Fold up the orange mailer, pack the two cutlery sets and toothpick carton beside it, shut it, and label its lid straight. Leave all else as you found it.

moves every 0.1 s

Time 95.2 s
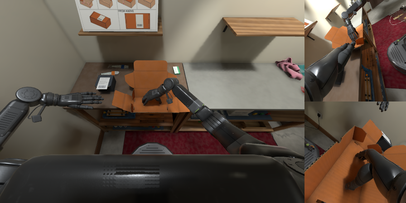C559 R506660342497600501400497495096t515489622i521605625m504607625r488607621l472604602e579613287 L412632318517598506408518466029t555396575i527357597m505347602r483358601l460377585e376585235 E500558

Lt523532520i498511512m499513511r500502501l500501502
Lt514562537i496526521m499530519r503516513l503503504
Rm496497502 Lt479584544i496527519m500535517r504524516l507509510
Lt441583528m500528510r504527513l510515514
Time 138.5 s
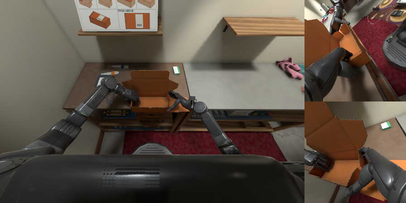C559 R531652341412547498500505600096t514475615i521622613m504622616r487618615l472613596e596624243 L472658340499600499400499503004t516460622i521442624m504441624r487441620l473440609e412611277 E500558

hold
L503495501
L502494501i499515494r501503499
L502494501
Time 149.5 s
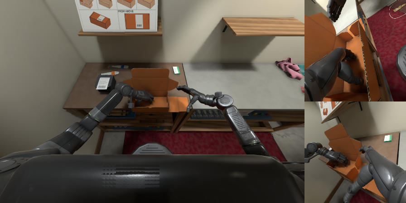C559 R548632334414547483478495597096t515463606i521629607m504630608r488631605l469625583e612614243 L493660342501600501404501471077t515500625i521412626m504404625r487403622l472403606e422617277 E500558

R488497532 Lt500502500
R491499533
R496499521
R506500499500500500500
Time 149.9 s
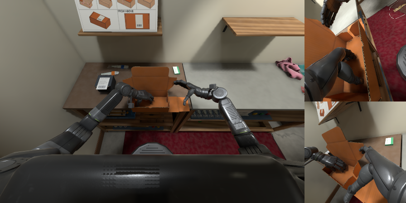C559 R546632344413547483478495597096t515463606i521629607m504629609r488631605l469625583e608615253 L493660341501600501404501471077t515501625i521412626m504404625r487403622l472403606e422617276 E500558

R513500482m501502499
R516500476m500503499
R516504475503499497500
R516510473508498492500m499500500
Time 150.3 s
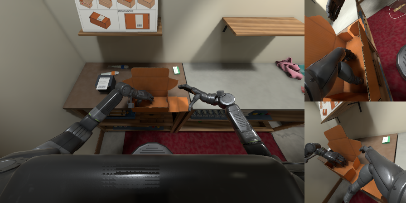C559 R553633333415550484477492597096t515463606i521629607m504631608r488631605l469625583e612613244 L493660341501600501404501471077t515500625i521412626m504404625r487403622l472403606e421617277 E500558

R515514471512497488500m500499500
R515515470513496486500
R516515471513496486500
R517515472513496486500
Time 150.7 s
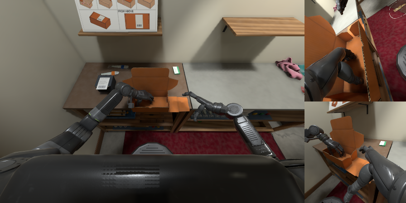C559 R560639321427568492470479593096t515463606i521629607m504630608r488631605l469625583e616610229 L493660342501600501404501471077t515500625i521412626m504404625r487403622l472403606e421617277 E500558

R517515472513496486500
R517514473513497486500
R517513473513497486500
R517513474513496486500
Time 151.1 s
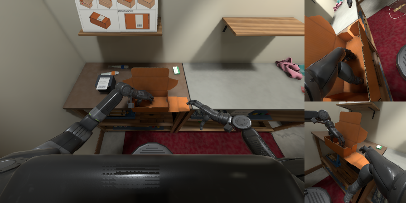C559 R568646309443582504461469586096t515463606i521629607m504630608r488631605l469625583e616606215 L493660342501600501404501471077t515500625i521412626m504404625r487403622l472403606e421617277 E500558

R518512474513496486500
R518512475513496486500
R514509481510497489500
R507505491505499494500
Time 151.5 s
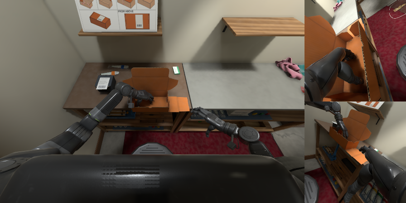C559 R575650300457589516451463579096t515463606i521629607m504630608r488631605l469625583e612603202 L493660342501600501404501471077t515500625i521412626m504404625r487403622l472403606e421617277 E500558

hold
hold
hold
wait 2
R498500501
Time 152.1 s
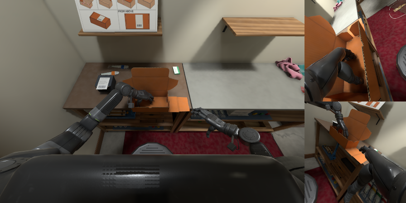C559 R576650300458589516451463579096t515463606i521629607m504630608r488631605l469625583e612602201 L493660342501600501404501471077t515500625i521412626m504404625r487403622l472403606e422617277 E500558

hold
hold
hold
Rt505503502i500501499
Rt532523510i501505497m500504500r500501499
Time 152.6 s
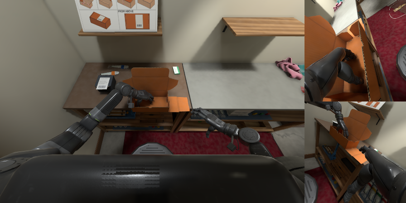C559 R575650300458589516451463579096t519465608i522630607m504631608r488631605l469625583e611602201 L493660342501600501404501471077t515500625i521412626m504404625r487403622l472403606e422617277 E500558

Rt559555506i503507495m500512500r498505498l498500500
Rt560586487i504509494m500516498r497508497l495499501
Rt527599465i504509493m500517494r496508497l493498502
Rt486585460m500509495r497507496l493499500
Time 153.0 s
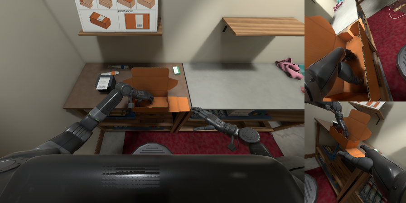C559 R575650300458589516451463579064t586568590i526642598m504652603r484641601l464622587e611602201 L493660342501600501404501471077t515500625i521412626m504404625r487403622l472403606e422617277 E500558

Rt471552475i501503497m500503497l496499500
Rt476522491r499503498l498500500
Rt489506500
R497511500503501498500t494502502l499501499
